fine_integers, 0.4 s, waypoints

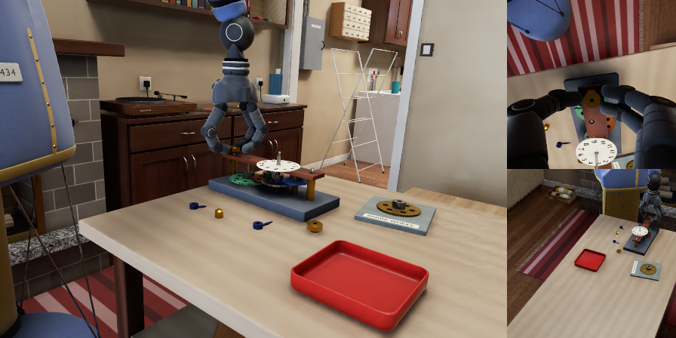R 658 38 84, 0 0 -100, 70 71 1, 27, tips 0 -26 159, 15 24 160, -15 24 160. Camera 845 -823 278, -15 95 -26, 98 17 4
65807,3751,8371,11859,29065,94,2745,0,-2576,15858,1517,2391,15986,-1517,2447,16009

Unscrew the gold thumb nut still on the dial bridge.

65772,3932,8365,17341,26191,140,2768,0,-2566,15859,1517,2426,15972,-1517,2435,16017
